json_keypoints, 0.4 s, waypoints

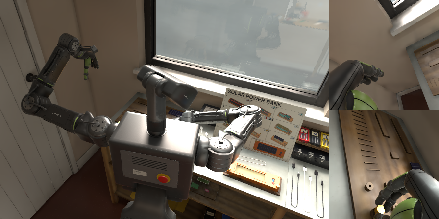R 442 9 37, 2 2 -100, 79 61 2, 8, tips 15 36 125, 24 60 125, 6 57 125, -10 40 62, -21 40 56. L 402 446 394, 0 0 -100, -100 0 0, 96, tips 15 12 123, 21 -106 124, 4 -106 125, -13 -107 122, -28 -104 102. Base. Camera -556 -154 1006, 77 17 -62, 24 -97 3
{"right": {"points": [439.6, 6.6, 156.9, 430.9, 0.2, 36.6, 452.7, 17.2, 37.2], "thumb": [14.8, 36.1, 124.5], "index": [24.1, 60.0, 125.2], "middle": [6.3, 57.4, 125.4], "ring": [-9.8, 40.1, 61.6], "little": [-20.9, 40.0, 55.6]}, "left": {"points": [402.2, 446.7, 514.0, 344.0, 446.5, 394.1, 460.0, 446.5, 393.9], "thumb": [15.1, 12.0, 123.1], "index": [21.1, -105.6, 124.2], "middle": [4.0, -106.2, 125.3], "ring": [-12.5, -106.9, 121.5], "little": [-28.1, -104.4, 102.2]}, "base": [0.0, 0.0, 0.000]}

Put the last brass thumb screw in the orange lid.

{"right": {"points": [439.6, 6.6, 162.9, 433.8, 2.7, 42.6, 449.8, 14.7, 43.1], "thumb": [15.8, 46.1, 121.5], "index": [23.2, 55.9, 123.9], "middle": [5.7, 52.6, 123.5], "ring": [-9.8, 41.0, 57.3], "little": [-21.1, 40.4, 52.8]}, "left": {"points": [402.3, 446.5, 514.5, 344.2, 446.4, 394.5, 460.2, 446.4, 394.4]}, "base": [0.1, 0.3, 0.000]}
